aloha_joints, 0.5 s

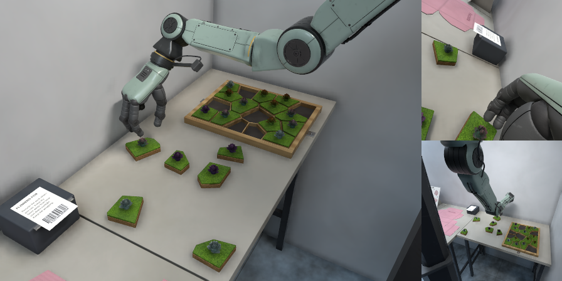R joints -32 30 59 35 -78 -76, 523 419 79, 0 -1 -100, -24 97 -1, 40, tips 20 27 149, 31 86 150, 9 86 150, -13 49 79. Torso joints 771. Base. Camera -337 622 671, 73 -33 -59, -40 -92 2
[-0.558, 0.529, 1.025, 0.614, -1.369, -1.320, 0.35, 0.020, 0.027, 0.149, 0.031, 0.086, 0.150, 0.009, 0.086, 0.150, -0.013, 0.049, 0.079, 0.771, 0.000, 0.000, 0.000]

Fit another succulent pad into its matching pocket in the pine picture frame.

[-0.583, 0.591, 0.894, 0.638, -1.345, -1.415, 0.35, 0.020, 0.026, 0.149, 0.031, 0.085, 0.150, 0.009, 0.085, 0.150, -0.013, 0.049, 0.079, 0.771, 0.000, 0.000, 0.000]
